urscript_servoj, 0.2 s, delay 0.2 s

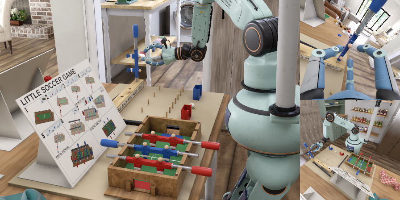R joints 51 54 111 129 74 -78, 512 -357 179, 98 -3 -18, -3 -100 -1, 42, tips 0 -29 147, 25 15 147, -25 15 147. Torso joints 315. Base. Camera 38 1245 661, 25 -89 -39, -96 -27 -2
servoj([0.8832, 0.9460, 1.9337, 2.2534, 1.2996, -1.3589])
rq_move(180)
set_thumb([0.000, -0.029, 0.147])
set_index([0.025, 0.015, 0.147])
set_middle([-0.025, 0.015, 0.147])
set_torso([0.315])
set_base([0.000, 0.000, 0.0000])

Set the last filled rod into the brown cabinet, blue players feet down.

servoj([0.8738, 0.9505, 1.9198, 2.2598, 1.2924, -1.3530])
rq_move(181)
set_thumb([0.000, -0.029, 0.146])
